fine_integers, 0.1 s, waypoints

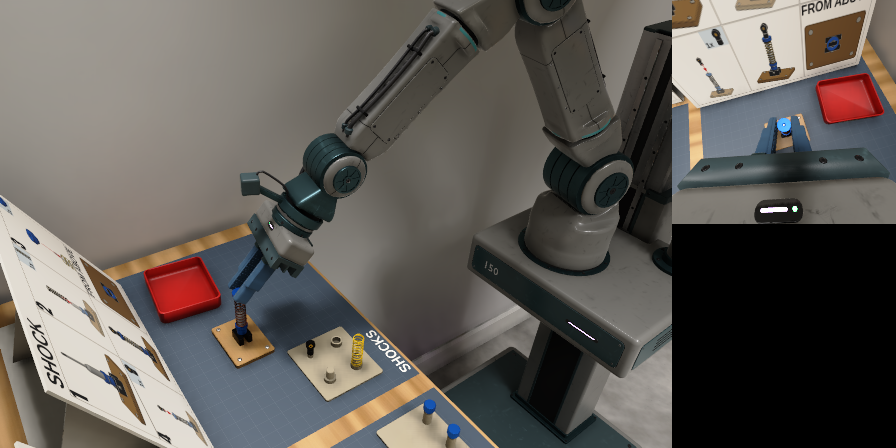R 660 -137 957, 61 -13 -78, -22 -97 -1, 19. Base. Camera 942 448 1517, -50 -65 -57, -81 59 4
66003,-13736,95693,28828,-3287,10162,1879,0,0,0

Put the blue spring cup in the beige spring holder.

65194,-13148,97693,28814,-3292,10125,1509,15,-1,0
